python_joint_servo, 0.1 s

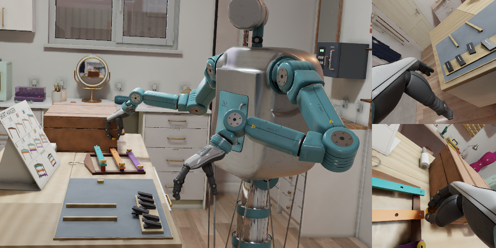R joints -14 52 37 78 43 -59 15, 320 -721 91, 0 0 -100, 70 -71 0, 16, tips 15 31 124, 24 62 125, 6 63 125. L joints 3 57 -17 135 28 -76 46, 380 291 125, 0 0 -100, -100 0 0, 96, tips 15 12 123, 21 -106 124, 4 -106 125. Torso joints 410. Base. Camera 983 1526 530, -41 -90 -15, -91 41 5
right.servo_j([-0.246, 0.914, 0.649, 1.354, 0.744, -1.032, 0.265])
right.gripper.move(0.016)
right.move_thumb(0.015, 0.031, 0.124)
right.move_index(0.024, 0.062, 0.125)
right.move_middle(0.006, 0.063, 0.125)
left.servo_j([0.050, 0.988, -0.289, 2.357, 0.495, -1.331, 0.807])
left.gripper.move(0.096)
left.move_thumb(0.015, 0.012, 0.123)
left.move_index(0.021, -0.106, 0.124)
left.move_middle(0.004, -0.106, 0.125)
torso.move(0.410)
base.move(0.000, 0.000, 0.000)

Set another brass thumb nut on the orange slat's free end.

right.servo_j([-0.236, 0.905, 0.631, 1.334, 0.734, -1.009, 0.260])
right.gripper.move(0.001)
right.move_thumb(0.015, 0.039, 0.122)
right.move_index(0.024, 0.059, 0.124)
right.move_middle(0.006, 0.058, 0.123)
